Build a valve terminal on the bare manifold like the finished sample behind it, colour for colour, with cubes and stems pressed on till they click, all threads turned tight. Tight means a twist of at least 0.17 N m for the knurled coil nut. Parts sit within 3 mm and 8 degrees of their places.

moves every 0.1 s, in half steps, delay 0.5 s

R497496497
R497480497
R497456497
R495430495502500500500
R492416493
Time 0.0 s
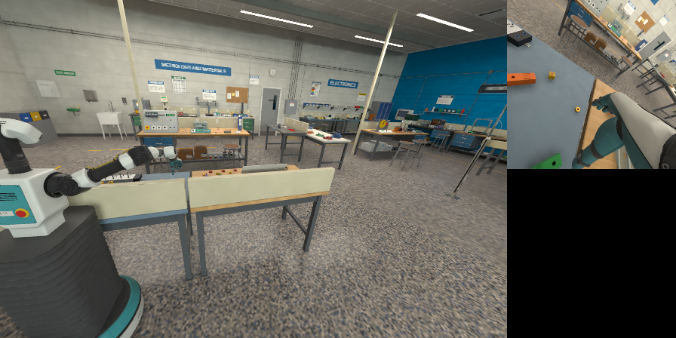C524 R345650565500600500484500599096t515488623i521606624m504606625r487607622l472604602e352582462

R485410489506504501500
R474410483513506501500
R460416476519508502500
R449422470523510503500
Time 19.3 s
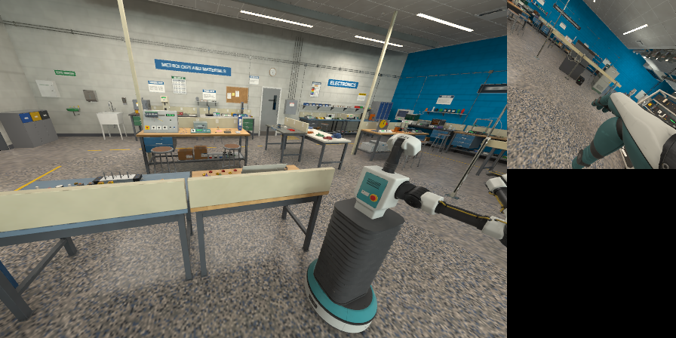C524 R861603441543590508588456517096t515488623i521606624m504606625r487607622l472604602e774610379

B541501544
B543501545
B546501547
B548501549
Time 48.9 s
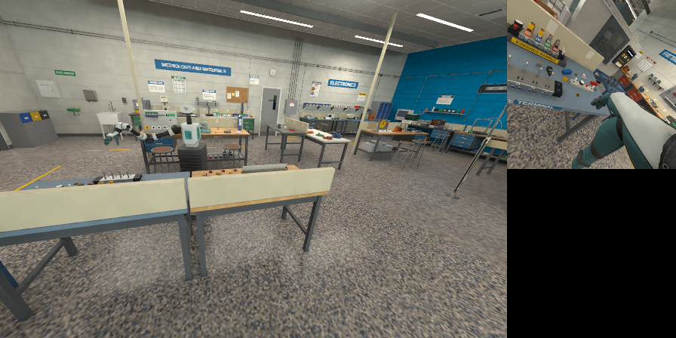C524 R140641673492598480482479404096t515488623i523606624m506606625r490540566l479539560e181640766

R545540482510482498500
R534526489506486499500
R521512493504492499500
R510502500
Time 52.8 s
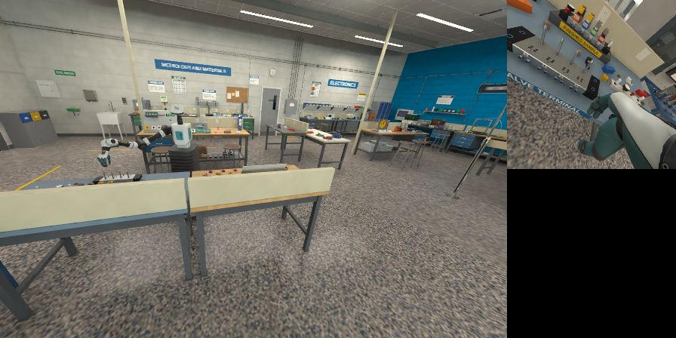C524 R140681637500600500519500402050t515515624i524580626m506579625r490540566l479539560e175650726

B540441519
B541439519
B541439519
B540440519
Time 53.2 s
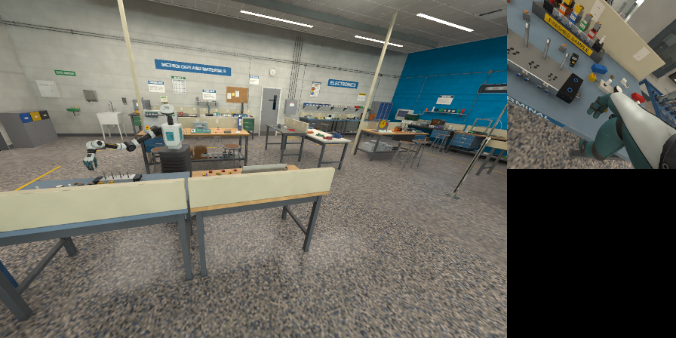C524 R125681614500600500524500403050t515515624i524580626m506579625r490540566l479539560e156650705

B540440518
B539442518
B538443518
B536446517
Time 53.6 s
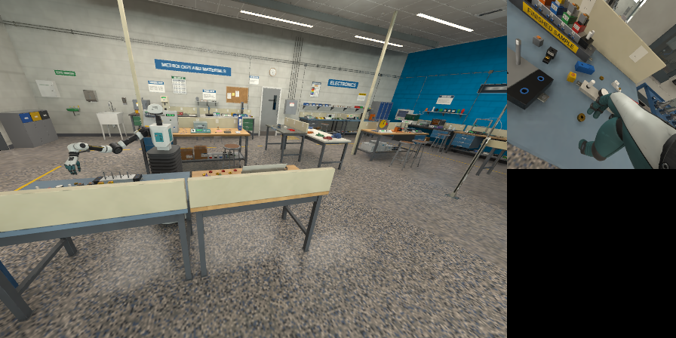C524 R110680588500600500530500405050t515515624i524580626m506579625r490540566l479539560e135650680

B534448516
B532451515
B530455514
B528459513
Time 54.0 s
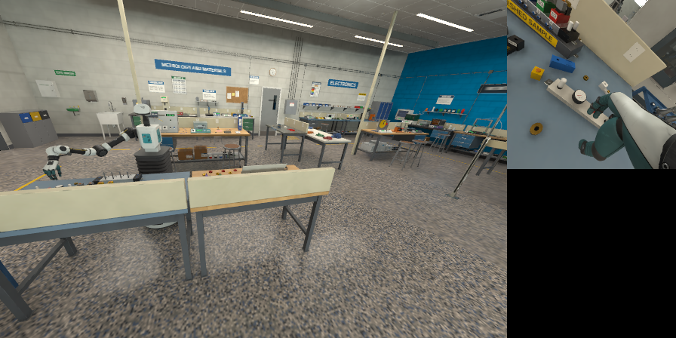C524 R096680561500600500535499406050t515515624i524580626m506579625r490540566l479539560e116650654

B525463512
B521467510
B518472508
B515477507
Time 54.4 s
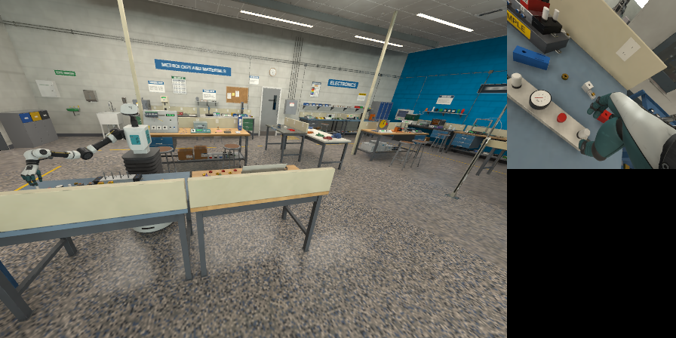C524 R087681539500600500539500408050t515515624i524580626m506579625r490540566l479539560e100650631

B512482506
B508487504
B505492502
hold
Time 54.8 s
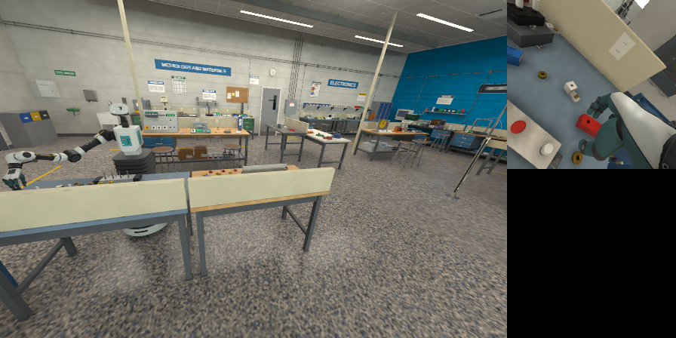C524 R079681520500600500543500410050t515515624i524580626m506579625r490540566l479539560e090651614

hold
hold
hold
hold
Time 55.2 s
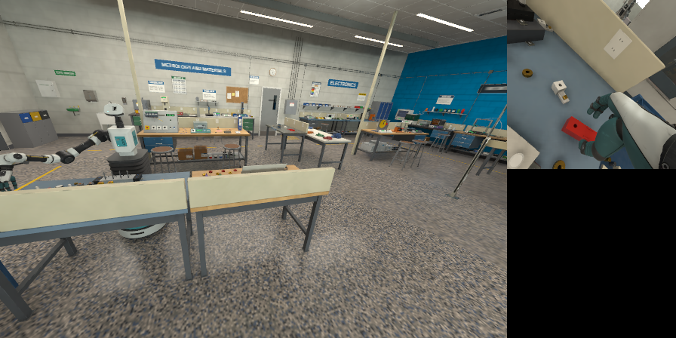C524 R075681509500600500545500410050t515515624i524580626m506579625r490540566l479539560e085651605

R511522502
R521544502
R523558503500498500500
R517556503
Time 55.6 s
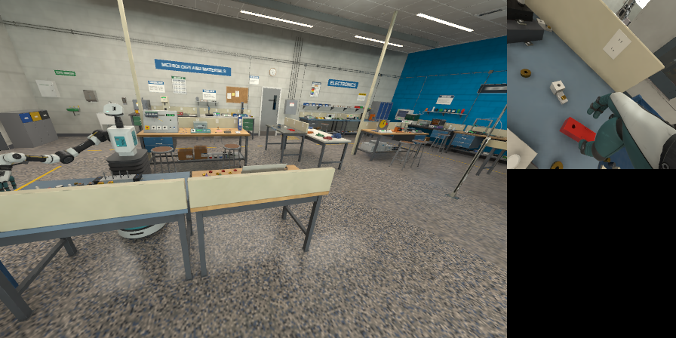C524 R075680509500600500545500411050t515515624i524580626m506579625r490540566l479539560e084651604

R509552504
R505542503
R501524504
hold
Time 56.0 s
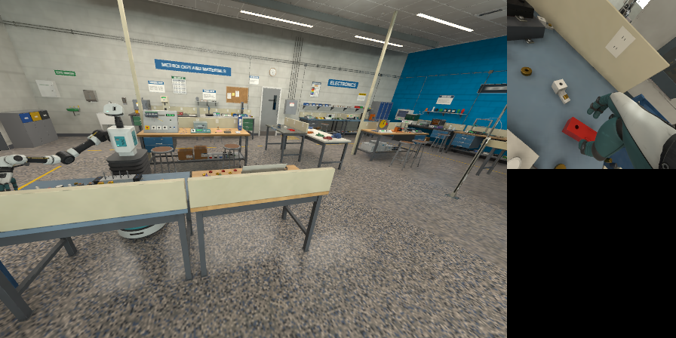C524 R076684509500600500545500411050t515515624i524580626m506579625r490540566l479539560e085653605

hold
hold
hold
hold
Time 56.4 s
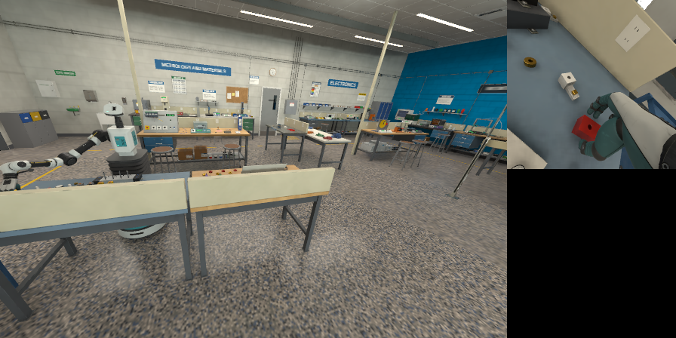C524 R079696509500600500545500411050t515515624i524580626m506579625r490540566l479539560e087656606

R500494502
hold
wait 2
Rt500506501i500495500m500496501
hold
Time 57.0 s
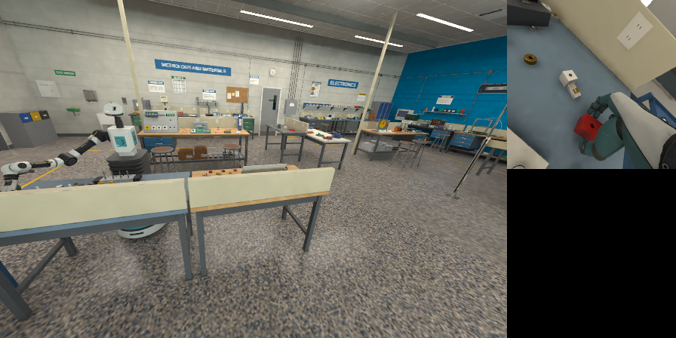C524 R079698509500600500545500411050t515515624i524580626m506579625r490540566l479539560e088656606

Rt500505500i500494500m500495500
Rt500505500i500494500m500494500
Rt500505500i500494500m500494500
Ri500494500m500494500
Rt500505500i500494500m500494500
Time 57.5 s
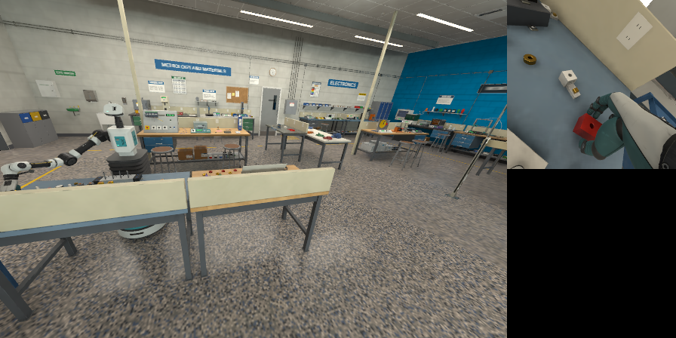C524 R078698508500600500545500411045t515517625i524577626m506577626r490540566l479539560e088656606

Rt500501500i500499500m500494500
Rt500508498i499496499m500497499
Rt501520494i498491497m500493496r500500497l500500498
Rt503531489i498486495m500488494l501500497
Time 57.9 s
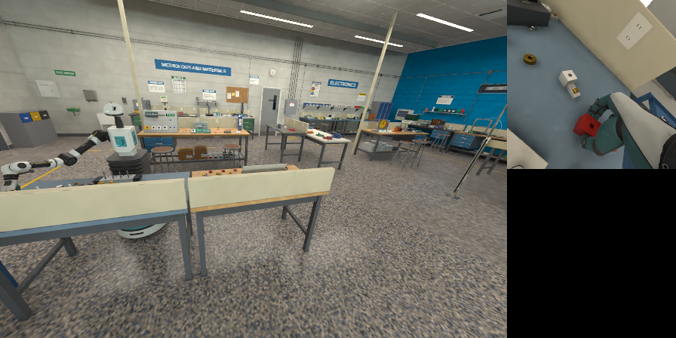C524 R079698508500600500545500411031t515523625i524570626m506570626r490540566l479539560e088656606

Rt503532488i498484495m499486494r500500497
Ri498483495m499485494r500500497l501501497
Rr500500497
Rr500500497l500500498
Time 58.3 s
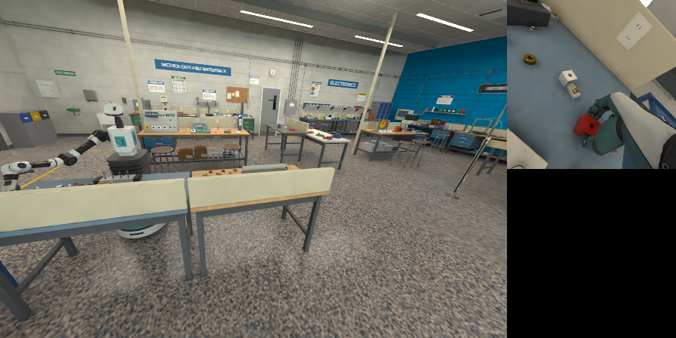C524 R079698508500600500545500411028t515524625i524567626m506567626r490540566l479539560e088656606

Rr500500497l500500498
hold
R503492503r500501498l500501498
R505472503500502502500
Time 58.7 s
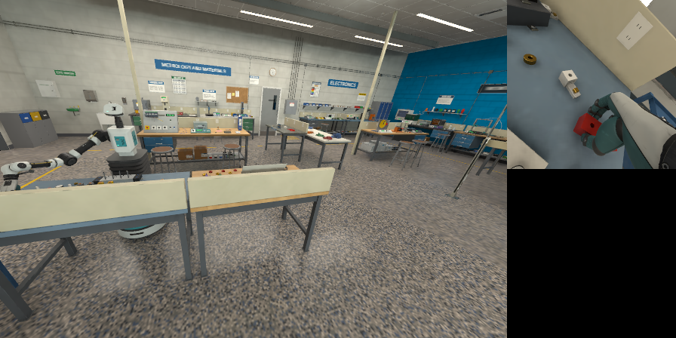C524 R079698508500600500545500411026t515526624i524567625m506567625r490540562l479540556e088656606

R513448503500506502500
R538434506500520500500r499501499l500501498
R565436509500534500500
R588446510500546500500
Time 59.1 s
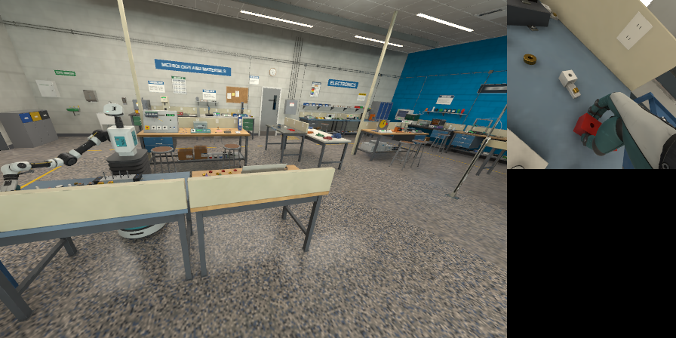C524 R079698509500600500545500411026t515526624i524567625m506567625r491540559l479540553e088656606

R598452510500552500500r500501499
R600458509500554500500
R602458509500554500500
R600458509500554500500
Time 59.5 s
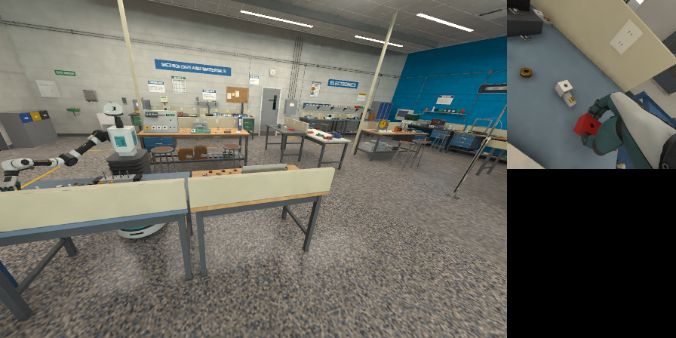C524 R083689509500600500537500407026t515526624i524567625m506567625r490542557l478541551e088657606

R601458511500554500500
R600458509500554500500
R600458509502554502500
R600458509502554502500
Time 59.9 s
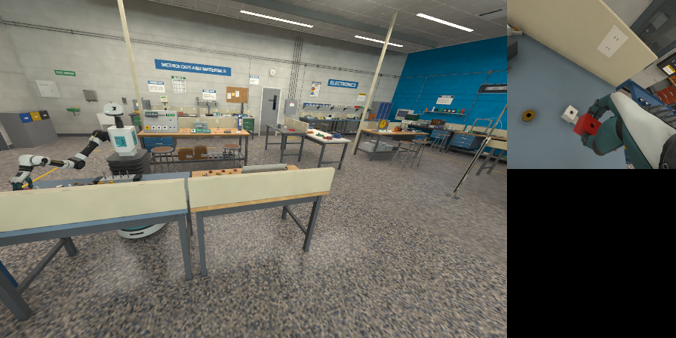C524 R100681510500600500506500400026t515526624i524567625m506567625r490542556l478542551e101666607

R600458509500552502500
R596460510500552502500
R588462510500548500500
R569468508500538500500
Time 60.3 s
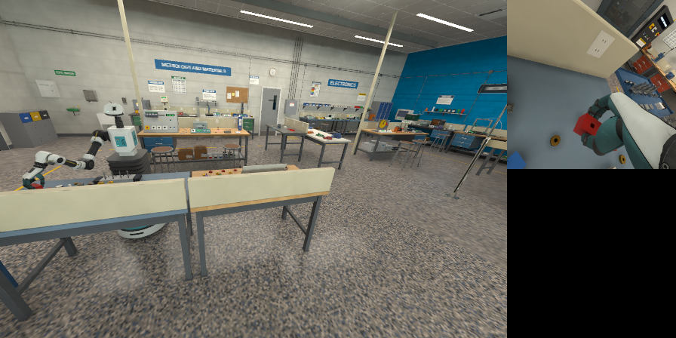C524 R123672512501600499463500407026t515526624i524567625m506567625r490542556l478542551e125666604

R548476506500526500500
R526486505500514500500
hold
hold
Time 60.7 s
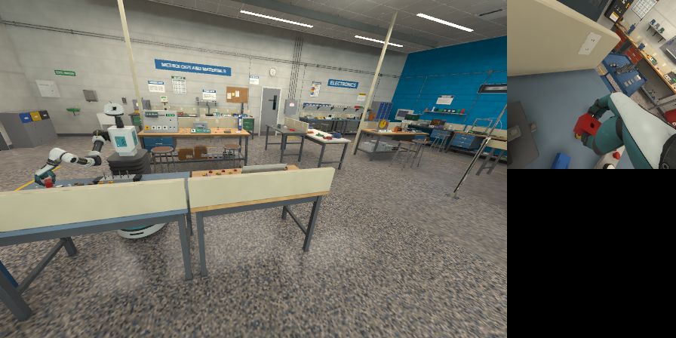C524 R143665514500600500431500428026t515526624i524567625m506567625r490542556l478542551e147655602

hold
hold
hold
hold
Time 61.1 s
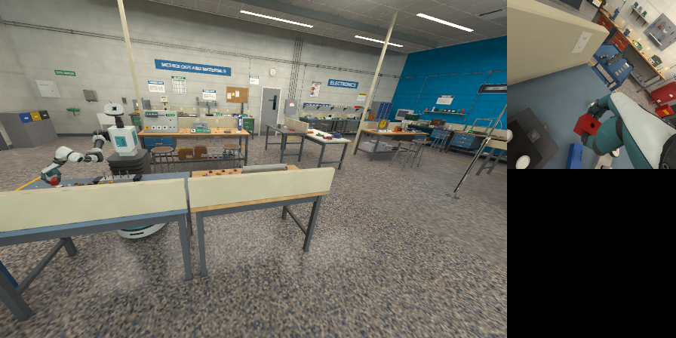C524 R152661515500600500420500440026t515526624i524567625m506567625r490542556l478542551e155646601

R502498502
hold
R501496504
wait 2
B499501499
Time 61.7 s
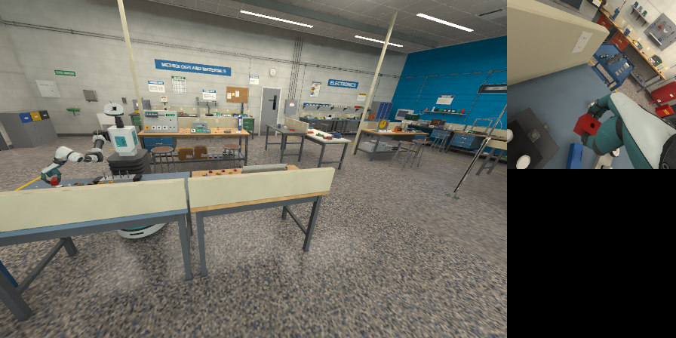C524 R152661515500600500420500440026t515526624i524567625m506567625r490542556l478542551e155646601

B496505497
B492512493
B487519489
B483525485
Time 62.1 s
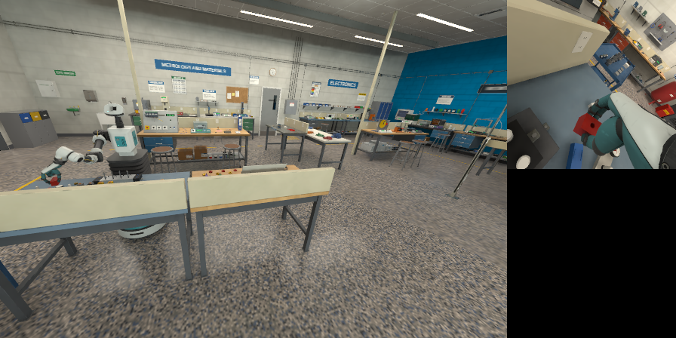C524 R152662515500600500420500440026t515526624i524567625m506567625r490542556l478542551e155646601

B479531482
B476536479
B473540477
B471543475
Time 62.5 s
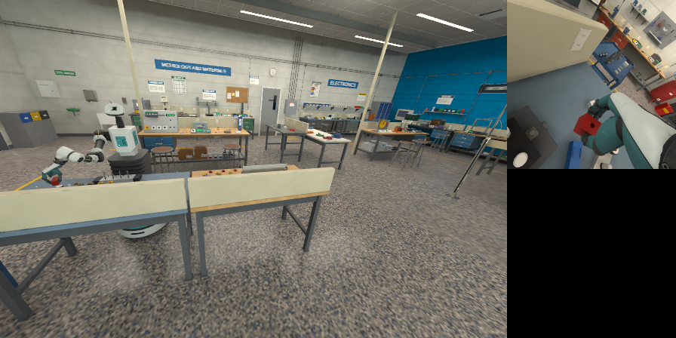C524 R151662517500600500419501441026t515526624i524567625m506567625r490542556l478542551e156646604

B468546472
B468548471
B467550471
B467550472
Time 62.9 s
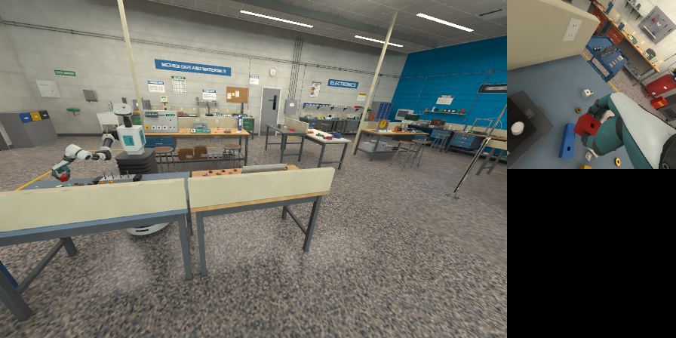C524 R153661532500600500416500446026t515526624i524567625m506567625r490542556l478542551e162646616

B467550471
B468547472
B469546473
B472542475
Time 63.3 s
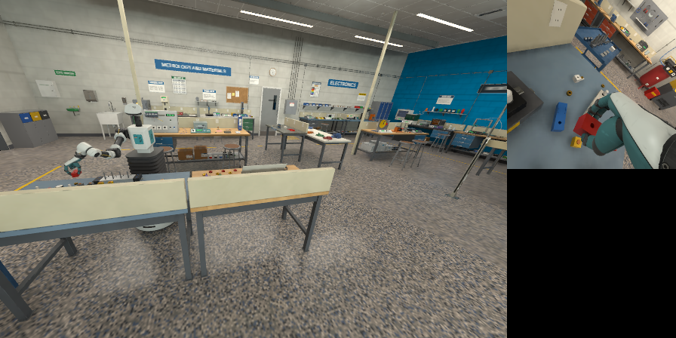C524 R156661552500600500412500453026t515526624i524567625m506567625r490542556l478542551e171646635

B475538477
B478533481
B481528484
B485521487
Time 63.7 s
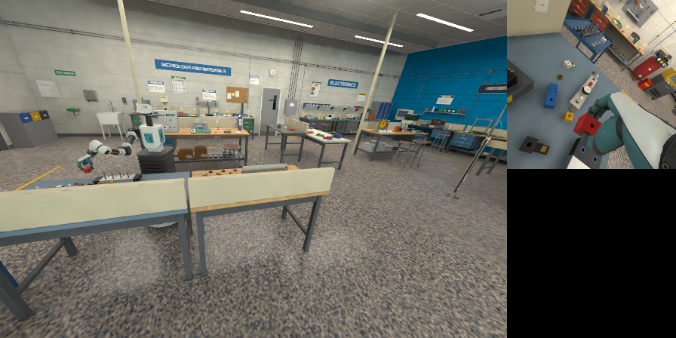C524 R161661572500600500408500461026t515526624i524567625m506567625r490542556l478542551e183646654

B489515491
Rt504530489 B493509495
hold
hold
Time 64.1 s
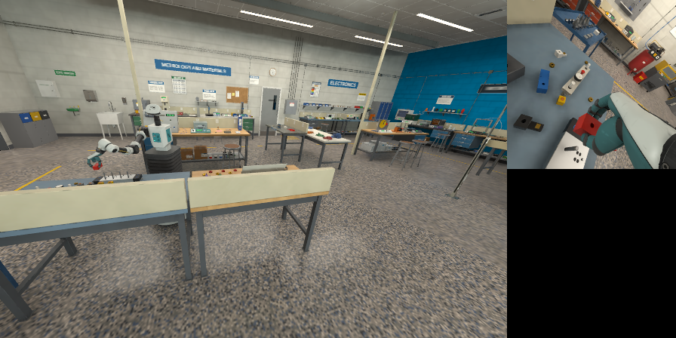C524 R166662587500600500406500467026t515526624i524567625m506567625r490542556l478542551e193646668

B500500500
hold
hold
hold
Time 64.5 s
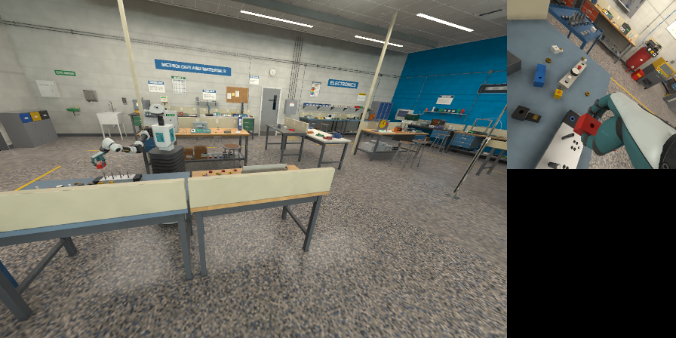C524 R168661593500600500405500469026t515526624i524567625m506567625r490542556l478542551e198646674

hold
R502500502
R509514502502500502500
R517528503
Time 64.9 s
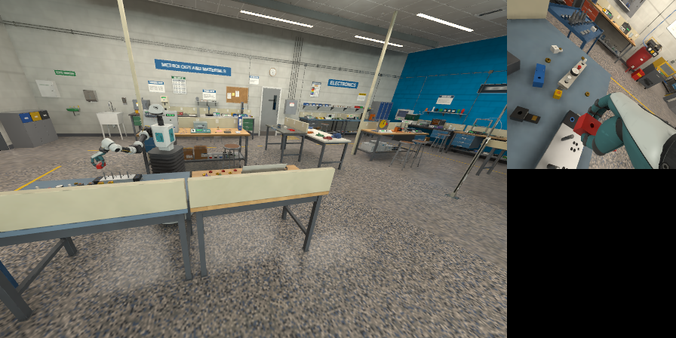C524 R167662593500600500405500469026t516526624i524567625m506567625r490542556l478542551e198646674

R521534502502498502500
R517530503502498502500
R511520504
R505514503
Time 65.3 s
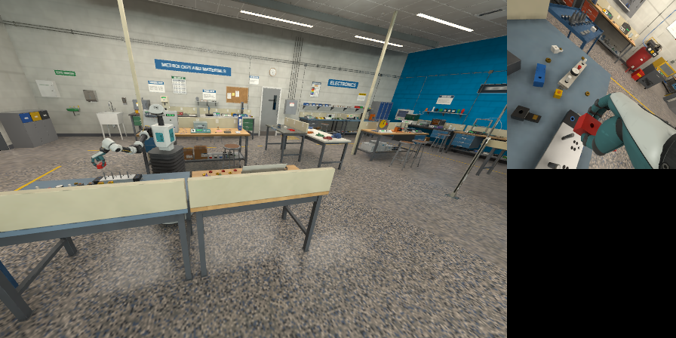C524 R168662593500600500405500469026t516526624i524567625m506567625r490542556l478542551e198646674

R502514502
R500516502
R503530503
R503552503
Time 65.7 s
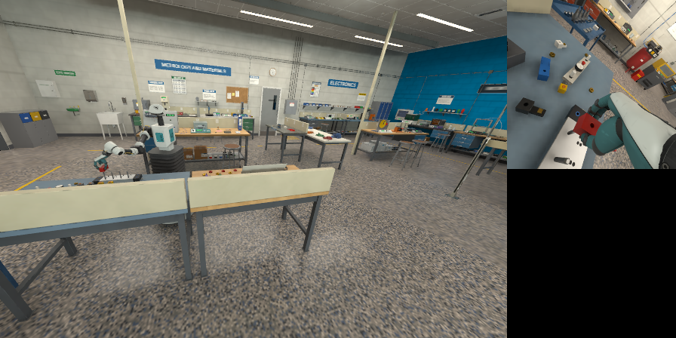C524 R171669593499600502405500468026t516526624i524567625m506567625r490542556l478542551e200649675

R502568502
R502572500
R507558503
R507534503
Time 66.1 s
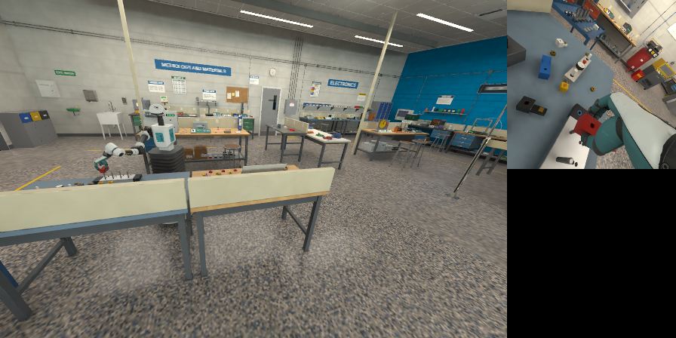C524 R171672593499600501405499468026t515526624i524567625m506567625r490542556l478542551e201650676

R507512505
R507508505
R507510503500494500500
R505512503500488500500
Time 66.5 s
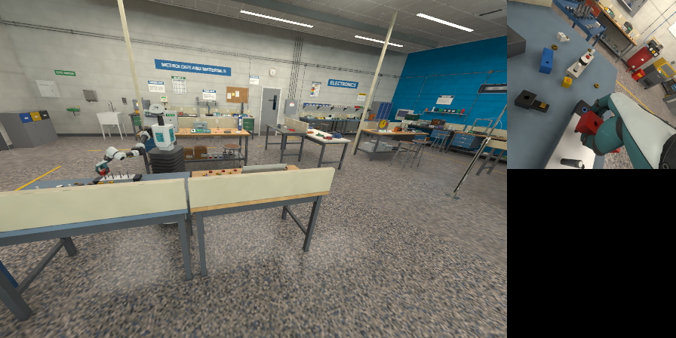C524 R170683593499600502405500468026t516526624i524567626m506567624r490542556l478542551e200653678

R505508503500494500500
R505506503500506498500
R507500503500512498500
R507500503500514500500
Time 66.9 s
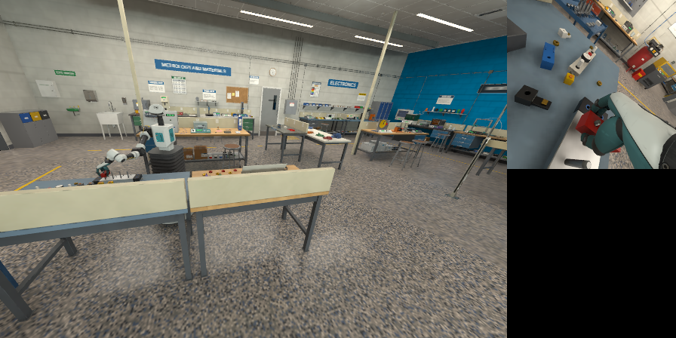C524 R170686593499600502405499468026t516526624i524568626m506567625r490542556l478542551e200655679

R507500503502512500500
R507500503502510498500
R507500503500500498500
R507500503500488500500
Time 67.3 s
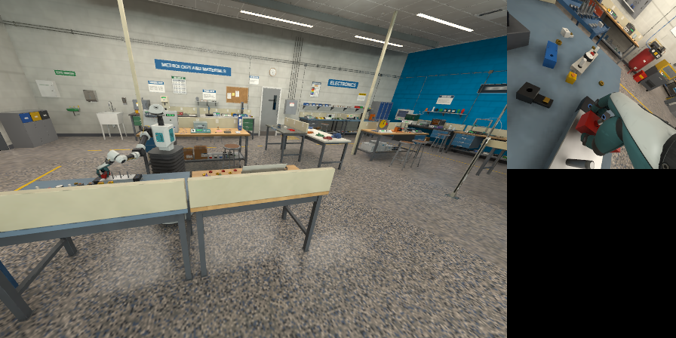C524 R170688593499600502405499468026t516526624i524568626m506567625r490542556l478542551e200657679

R507500505500482500500
R505500505500482500500
R505504503500494498500
R505506503500506498500
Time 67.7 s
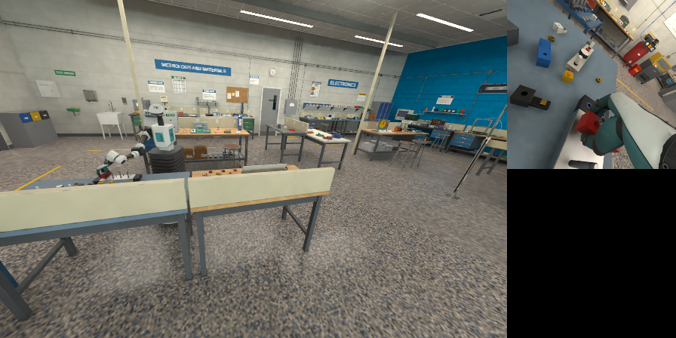C524 R170688593499600502403500475026t516526624i524568626m506567625r490542556l478542551e200654678

R507502503500508500500
R507500503
hold
hold
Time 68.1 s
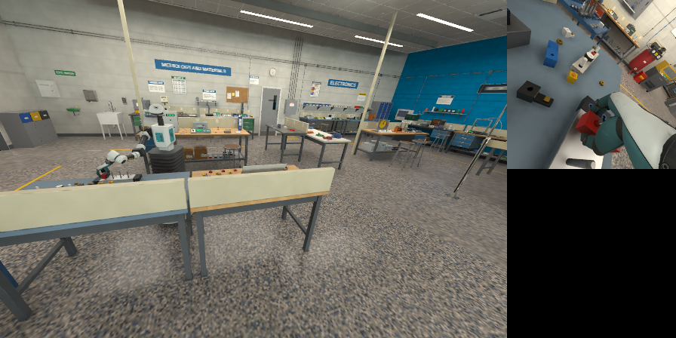C524 R170689593498600502406499465026t516526624i524568626m506567625r490542556l478542551e200657680

Rt501523492i498487496m500489496
Rt500508498i499495499m500496499
Rt500499500i500501500m500501500
Rt500497500i500503500m500503500
Rt500495500i500504500m500504500
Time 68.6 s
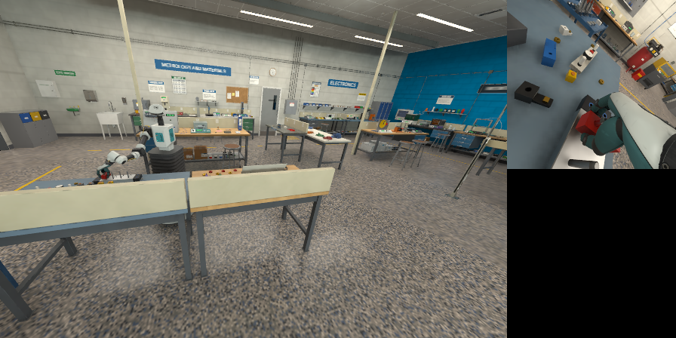C524 R170690593498600502405499469026t516526624i524568626m506567625r490542556l478542551e200656679

Rt500495500i500504499m500505500r500500503l500499503
Rt499497500i500502499m500504500r500499504
Rm500501500r500500505l501498506
R500492502i500499500m500499500r500499505l500499503
R500472502m500498500r500500503
R502448502r500500502l500500502
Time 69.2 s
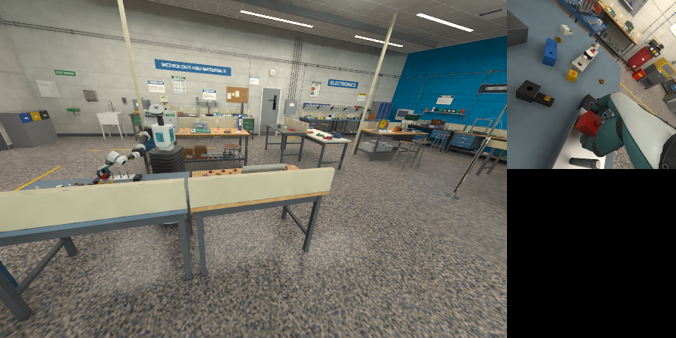C524 R171690593498600502405499468035t516522624i524573626m506572625r490542556l478542551e200656679

R502428502r500500502
R503418503
R503426503r500499501l501500502
R503446503r500499501
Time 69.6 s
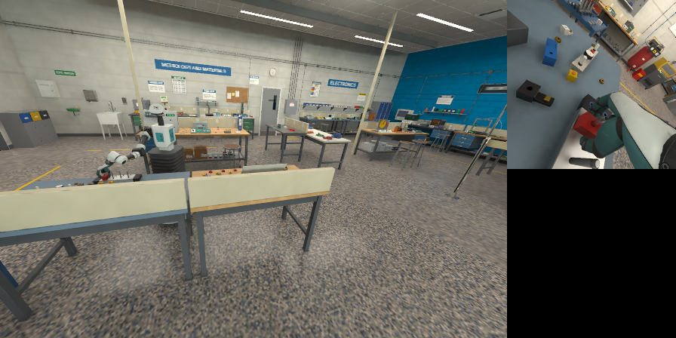C524 R171689593499600502405499468038t515520624i524573625m506574625r490541563l478540556e200656679

R502470502
hold
hold
hold
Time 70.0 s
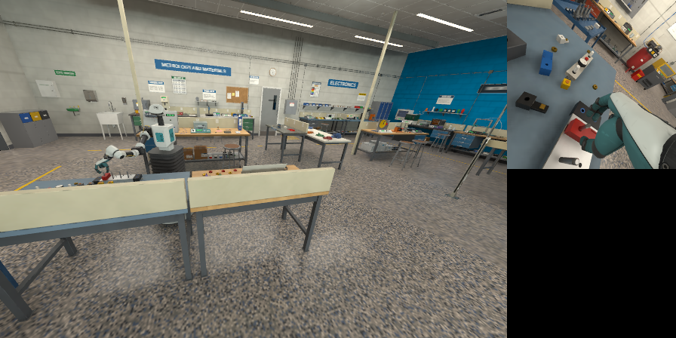C524 R171675593499600502405499468038t515520624i524573625m506573625r490541565l478539558e201652677

hold
B500499503
B501496511
R500496502 B502492523
B504487536
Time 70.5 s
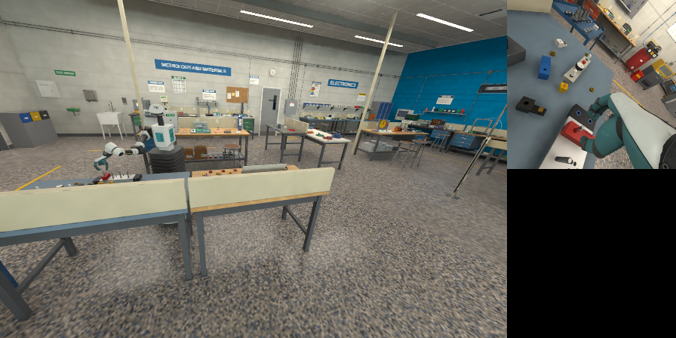C524 R171670593499600502405499468038t515520624i524573625m506573625r490540566l479539559e201649676

B505483547
B507480557
B508477565
B508475571
B509474575
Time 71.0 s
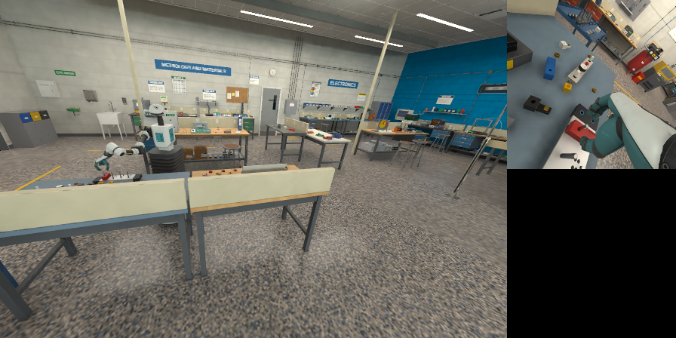C524 R175670591498600502406499465038t515520624i524573625m506573625r490540566l479539559e202649674

B509473577
B509473575
B509474573
B508476570
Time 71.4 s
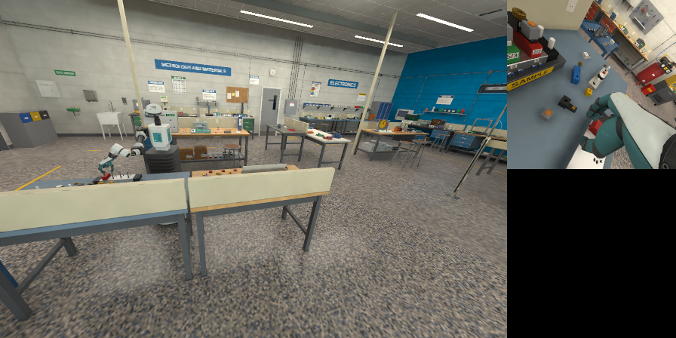C524 R191670582498600502412499452038t515520624i524573625m506573625r490540566l479539559e207649667

B507479562
B506481554
B505485543
B503489532
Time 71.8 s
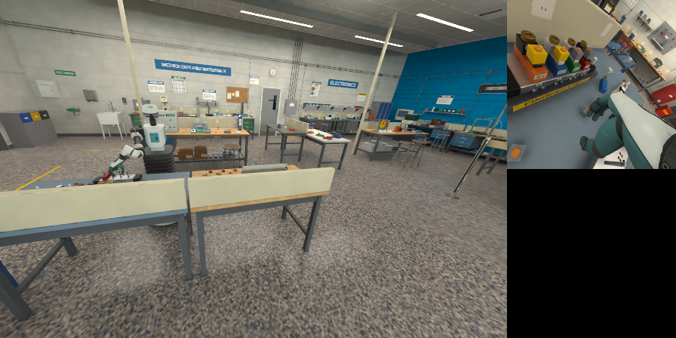C524 R223670572498600502427499432038t515520624i524573625m506573625r490540566l479539559e216649660

B502493520
B501497509
hold
hold
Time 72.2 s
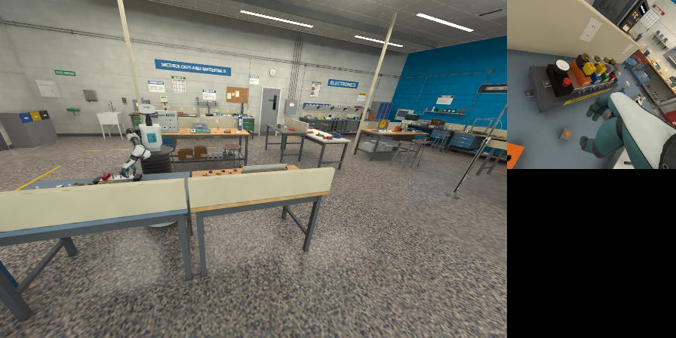C524 R249670570497600501441499419038t515520624i524573625m506573625r490540566l479539559e225649655

hold
hold
R507502505500484500500t500494500i500506500m500507500
R516508507500466500500
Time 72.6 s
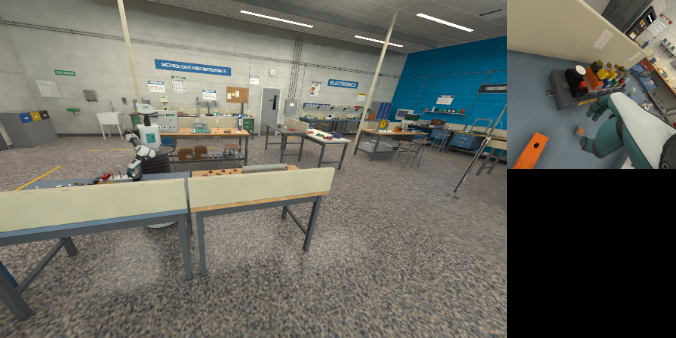C524 R258670571497600501447499415038t515520624i524573625m506573625r490540566l479539559e228649654

R523514511500450500500m500505500
R527516511500440498500
R529518512500434498500
R529518512500432500500
